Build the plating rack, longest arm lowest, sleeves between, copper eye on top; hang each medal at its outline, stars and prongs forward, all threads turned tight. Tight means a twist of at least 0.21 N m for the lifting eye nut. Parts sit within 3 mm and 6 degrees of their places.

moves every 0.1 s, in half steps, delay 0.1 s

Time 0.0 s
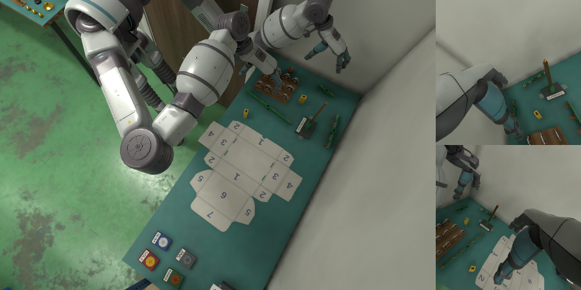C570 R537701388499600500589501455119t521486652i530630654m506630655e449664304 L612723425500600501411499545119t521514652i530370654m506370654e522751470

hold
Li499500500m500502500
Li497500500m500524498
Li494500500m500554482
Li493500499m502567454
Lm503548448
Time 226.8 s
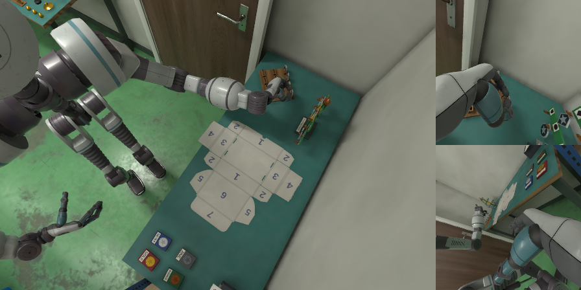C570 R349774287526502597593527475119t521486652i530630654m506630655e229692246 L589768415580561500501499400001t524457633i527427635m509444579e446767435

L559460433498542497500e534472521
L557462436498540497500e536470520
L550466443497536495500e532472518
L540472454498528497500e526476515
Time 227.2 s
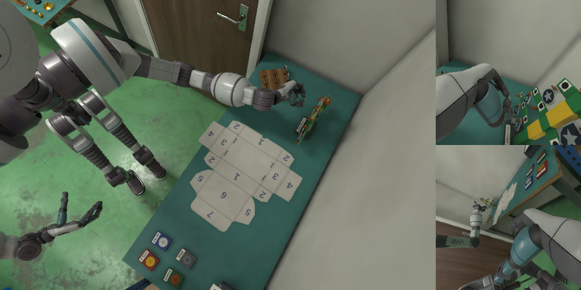C570 R349774287526502597593527475119t521486652i530630654m506630655e229692246 L601760400578559477473498404001t524457633i527427635m509444579e454761438

L528478466498522497500e521482511
L520486478497514499500e512488509
L510496489497508499500
L505494497499504498500
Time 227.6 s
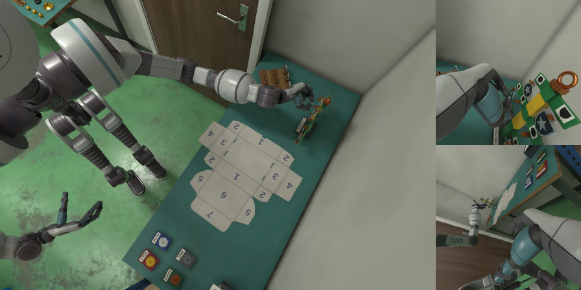C570 R349774287526502597593527475119t521486652i530630654m506630655e229692246 L607756393575557466461497408001t524457633i527427635m509444579e458757440

L500500500
hold
hold
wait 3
L504502495501498502500
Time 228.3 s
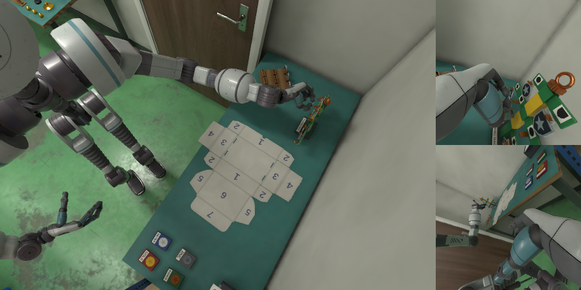C570 R349774287526502597593527475119t521486652i530630654m506630655e229692246 L607756393575557465459497409001t524457633i527427635m509444579e458757441

L511502491500496504500
L516502488499496503500
L516502488499496503500
L514504489
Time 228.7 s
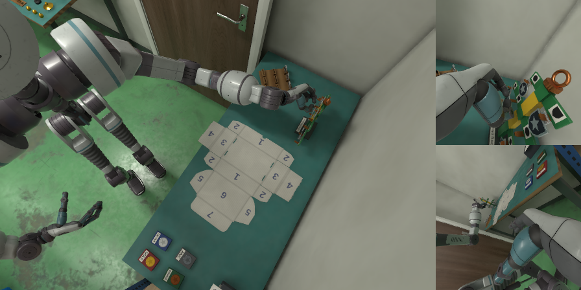C570 R349774287526502597593527475119t521486652i530630654m506630655e229692246 L609756391574558467462497408001t524457633i527427635m509444579e461757438

L515502491
L512502493
L508504495t501496498i501504498
Lt500499499i500501499
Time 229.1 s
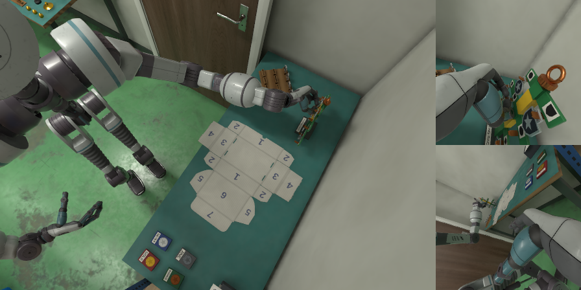C570 R349774287526502597593527475119t521486652i530630654m506630655e229692246 L612757390574559468462496407001t524457633i527427635m509444579e464756435

Lt500501500i500499500
L500500500
Lt500502500i500498500
Lt500501500m500501504
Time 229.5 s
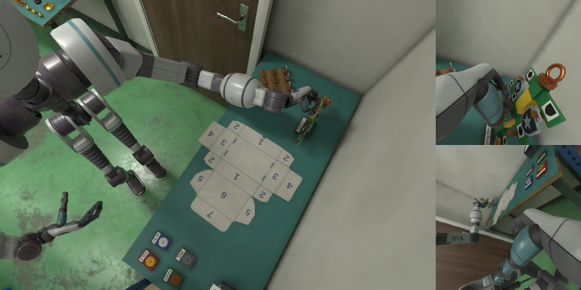C570 R349774287526502597593527475119t521486652i530630654m506630655e229692245 L612757389574559468462496407002t524457633i527427635m509444579e464756434

Lm500500507
Lm500500507
L495496503m500500508e497496511
L485488509m500500507
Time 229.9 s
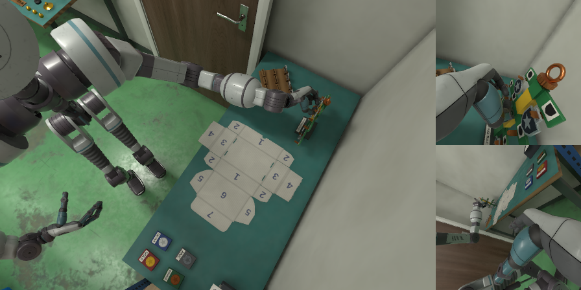C570 R349774287526502597593527475119t521486652i530630654m506630655e229692246 L612757389574559467462496407003t524458633i527425635m509445586e464756434

L473486524500498500500t500502500i499497500m500501506
L463490542500494500500
L459502563500488500500e461510531
L459518582501482502500e457510529
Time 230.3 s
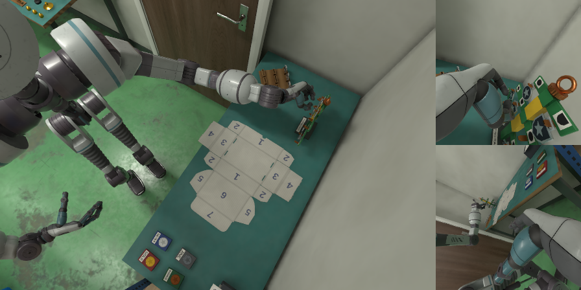C570 R349774287526502597593527475119t521486652i530630654m506630655e229692246 L606755396575559470465496406005t524460633i526423635m509446593e460757438

L459530594501478502500e454514524
L459534596501474502500e452518518
L459536596501474502500e453518515
L460534598501474502500e456514513
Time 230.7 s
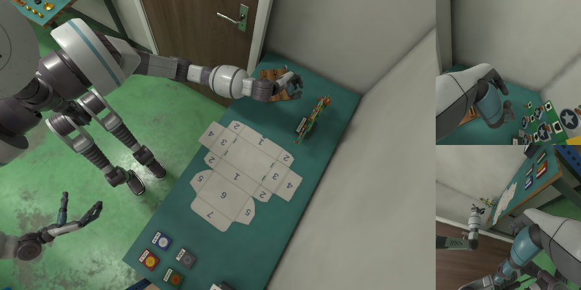C570 R349774287526502597593527475119t521486652i530630654m506630655e229692245 L597761416578560482481496402006t524460633i526422635m509446593e450760444

L458536599501474502500e456512513
L458536599502474503500e459512509
L460536598502474503500e462512507
L460536598501474502500e465510508
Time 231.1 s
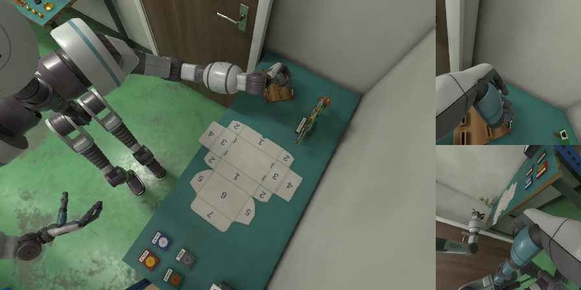C570 R349774287526502597593527475119t521486652i530630654m506630655e229692246 L588768437579561497499497400006t524460633i526422635m509446593e440763447

L462536594501474502500e469508507
L465530588501476502500e473506505
L471526570501480502500e480504503
L480518548501486502500
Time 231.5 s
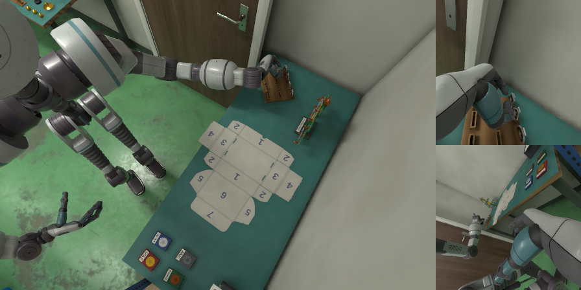C570 R349774287526502597593527475119t521486652i530630654m506630655e229692246 L580775457578562510516497401006t524460633i526422635m509446593e433764449

L490510525503492501500
L496504509
hold
L500500500
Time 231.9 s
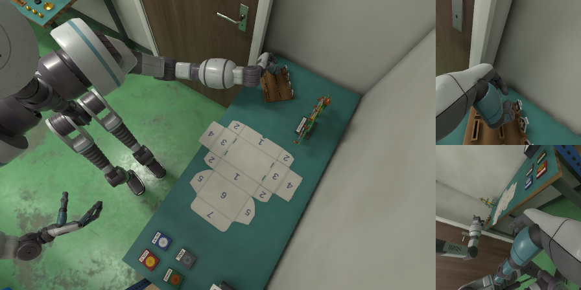C570 R349774287526502597593527475119t521486652i530630654m506630655e229692246 L578777462577562515521498402006t524460633i526422635m509446593e431765449

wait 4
L510504501
L521508503501500502500
L534514505503502501500
L539518506504502500500
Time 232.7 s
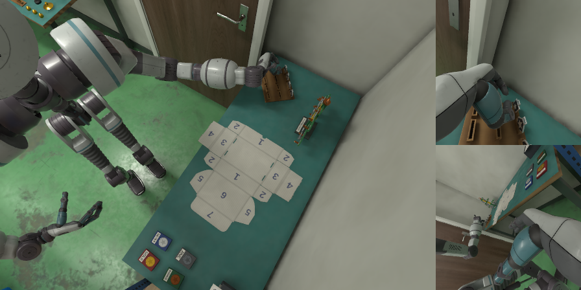C570 R349774287526502597593527475119t521486652i530630654m506630655e229692246 L581778463577562515521499402006t524460633i526422635m509446593e433764448

L538516505e531490497
L531514504503500501500
L524510504
L517506501
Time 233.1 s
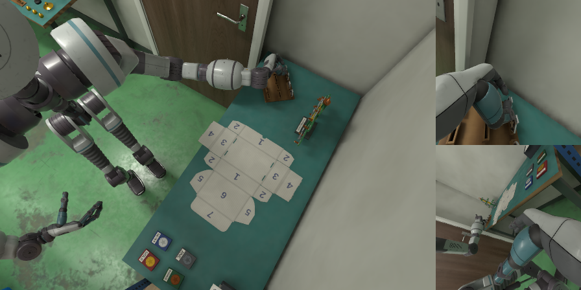C570 R349774287526502597593527475119t521486652i530630654m506630655e229692246 L588781464577562516520501402006t524460633i526422635m509446593e439763448

L510504501
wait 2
Lt500498500i500501500
Lt500494500i500505500
hold
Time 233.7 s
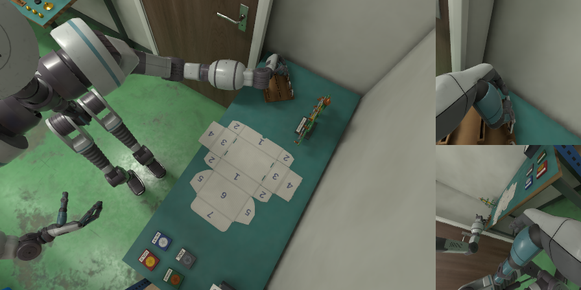C570 R349774287526502597593527475119t521486652i530630654m506630655e229692246 L590782464577562516520501402005t524460633i526422635m509446593e441762447

Li500505500
Lt500502500i500502500
Lt500501499i500502499
Lt501498498i501503498m500500497
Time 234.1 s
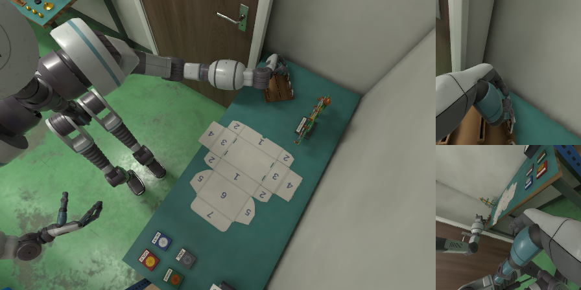C570 R349774287526502597593527475119t521486652i530630654m506630655e229692246 L590782464577562516520501402000t524456633i527427636m509446593e441762447

Lt501494498i501505498m500501496
Li501505498
Lm500500496
Li501506497m500500496
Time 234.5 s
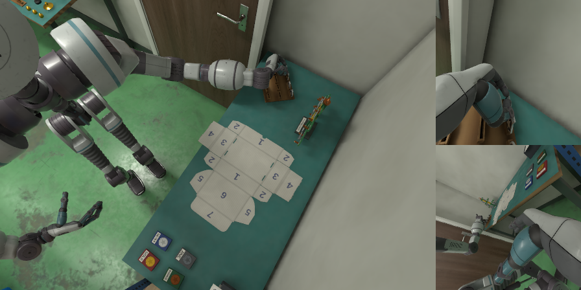C570 R349774287526502597593527475119t521486652i530630654m506630655e229692246 L590782464577562516520501402000t524457633i527427636m509447589e441762447

Lm500500496
Lm500500496
L500498500
L500492500m500500496
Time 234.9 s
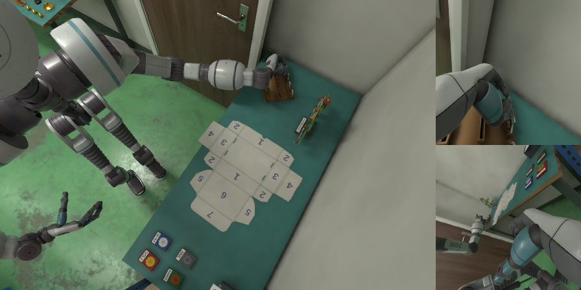C570 R349774287526502597593527475119t521486652i530630654m506630655e229692246 L590782464577562516520501402000t524456633i527427636m509447584e441762447

L501480497
L504462495m500499497
L509448492500502500500e514488510
L525446480500508500500e523482511
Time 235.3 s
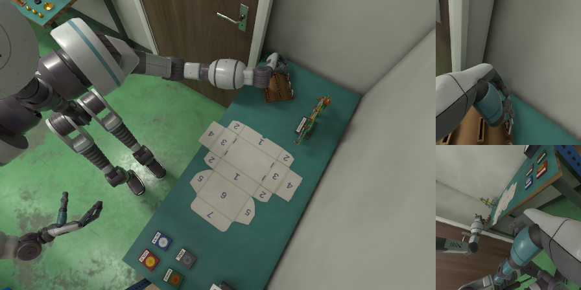C570 R349774287526502597593527475119t521486652i530630654m506630655e229692246 L590778464577562516520501402000t524457633i527427636m509446580e442762447

L539450464499512498500m500499499e534482505
L550458448497518499500e538482497
L556468435499522498500e537484496
L556486423498528497500e530486495
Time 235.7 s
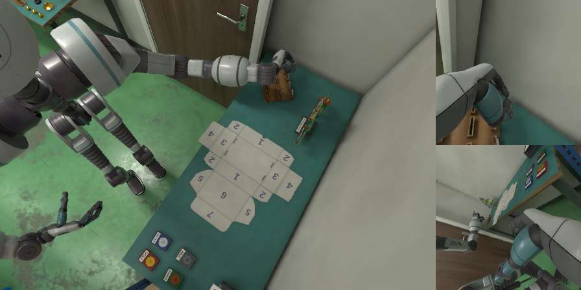C570 R349774287526502597593527475119t521486652i530630654m506630655e229692246 L598767457578561509512500401000t524457633i527427636m509445579e449758448

L552504413498534497500e522490493
L546518408498536497500e515494493
L541528406496536498500e513496494
L537532409496536498500e514496496
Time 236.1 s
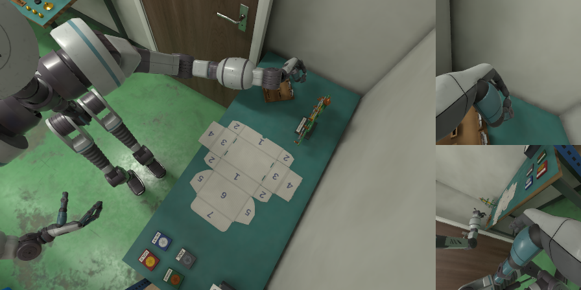C570 R349774287526502597593527475119t521486652i530630654m506630655e229692246 L609767438579560491489500401000t524457633i527427636m509445579e454756446

L536530414498534497500e516494495
L531528429498528497500e516494495
L523522443496522498500e514494496
L516514462497516499500
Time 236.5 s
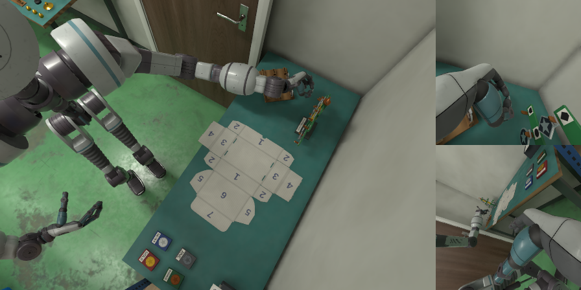C570 R349774287526502597593527475119t521486652i530630654m506630655e229692245 L617773420576559473467499405000t524457633i527427636m509445579e458755445

L510508478499510498500
L503504489500506500500
hold
hold
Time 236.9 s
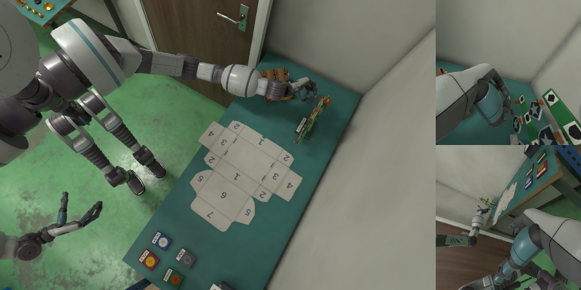C570 R349774287526502597593527475119t521486652i530630654m506630655e229692245 L620775414574558466460498408000t524457633i527427636m509445579e460754444

hold
hold
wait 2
L504502500495500503500
L510502496488500507500
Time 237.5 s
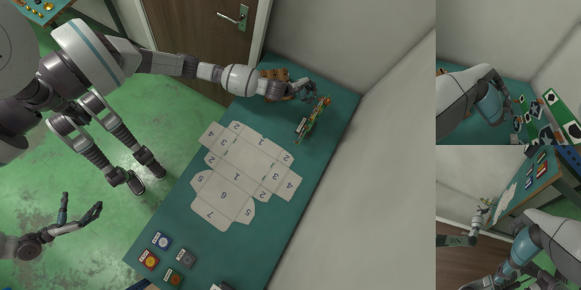C570 R349774287526502597593527475119t521486652i530630654m506630655e229692245 L619776414574558466459497409000t524457633i527427636m509445579e460754445

L515500493484500512500
L517500489482500513500
L519500488486500511500
L517502489491500508500
